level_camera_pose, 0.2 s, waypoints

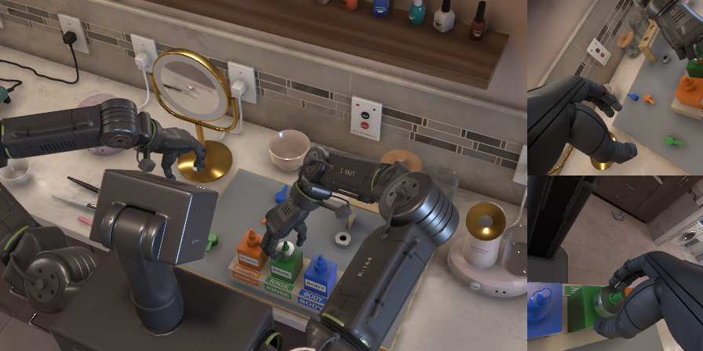R -28 1197 866, 0 100 0, -90 0 -44, 44, tips 12 11 104, 20 68 105, 5 67 105, -8 34 55, -18 33 50. L -219 1063 962, 0 100 0, -84 0 -54, 44, tips 13 -11 105, 20 -67 106, 5 -67 105, -8 -34 56, -18 -33 49. Base. Camera 2192, -5 75 66, 100 6 0
R493799466500600500410500456044t500500500i500500500m500500500r500500500l500500500 L445766491500600500416500446044t500500500i500500500m500500500r500500500l500500500 B500500500

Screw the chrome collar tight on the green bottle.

R493799466500600500411500455043t500499500r500501500 L445766490500600500416500446044t500501500
